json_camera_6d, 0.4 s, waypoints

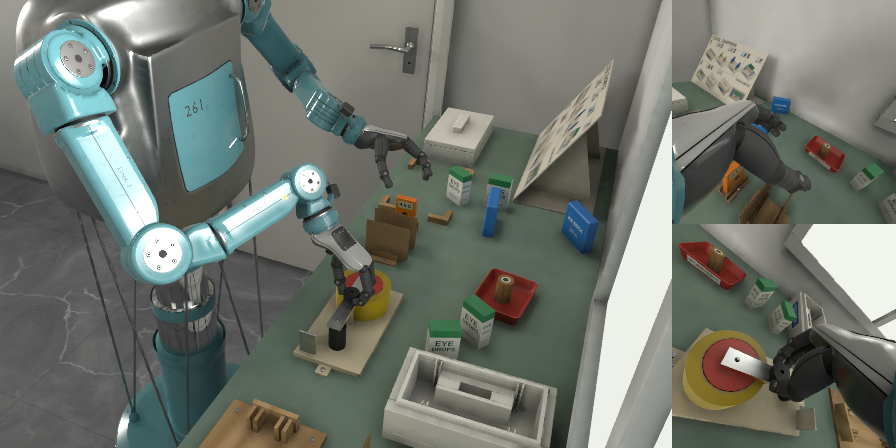R 28 126 1178, -1 83 55, 76 37 -54, 21, tips 13 29 124, 26 64 125, 7 67 125. L 148 -98 1326, 37 89 -28, -88 25 -40, 79, tips 15 0 125, 21 -94 126, 4 -94 126. Base. Camera 846, 2 -83 -56
{"right": {"position": [0.028, 0.126, 1.178], "rotation": [0.653, -0.413, 0.635, 0.757, 0.366, -0.540], "gripper": 0.021, "thumb": [0.013, 0.029, 0.124], "index": [0.026, 0.064, 0.125], "middle": [0.007, 0.067, 0.125]}, "left": {"position": [0.148, -0.098, 1.326], "rotation": [0.283, -0.393, -0.875, -0.884, 0.246, -0.397], "gripper": 0.079, "thumb": [0.015, 0.000, 0.125], "index": [0.021, -0.094, 0.126], "middle": [0.004, -0.094, 0.126]}, "base": [0.000, 0.000, 0.000]}

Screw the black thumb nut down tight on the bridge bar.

{"right": {"position": [0.026, 0.126, 1.178], "rotation": [0.556, -0.454, 0.696, 0.831, 0.317, -0.457], "gripper": 0.027, "thumb": [0.011, 0.025, 0.125], "index": [0.026, 0.067, 0.125], "middle": [0.007, 0.071, 0.126]}, "left": {"position": [0.147, -0.098, 1.326], "rotation": [0.283, -0.393, -0.875, -0.884, 0.247, -0.397], "gripper": 0.079, "thumb": [0.015, 0.000, 0.125], "index": [0.021, -0.094, 0.126], "middle": [0.004, -0.094, 0.126]}, "base": [0.000, 0.000, 0.000]}
